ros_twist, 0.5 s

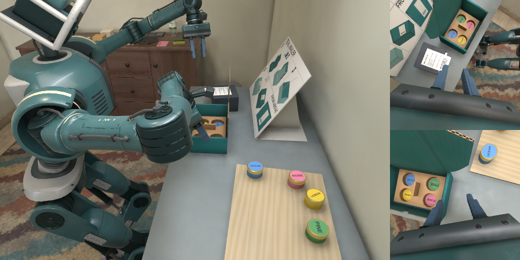R 429 -115 118, 43 3 -90, 7 -100 0, 54. L 506 257 239, 0 -45 -89, -100 3 -1, 32. Base. Camera 267 -796 632, 16 80 -58, 97 -22 -4

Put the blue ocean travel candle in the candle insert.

right_twist: {linear: {x: 0.017, y: -0.209, z: -0.009}, angular: {x: 0.01, y: 0.00, z: 0.63}}
right_gripper: {position: 0.066}
left_twist: {linear: {x: 0.000, y: 0.000, z: 0.000}, angular: {x: 0.00, y: 0.00, z: 0.00}}
left_gripper: {position: 0.032}
cmd_vel: {linear: {x: 0.000, y: 0.000}, angular: {z: 0.000}}
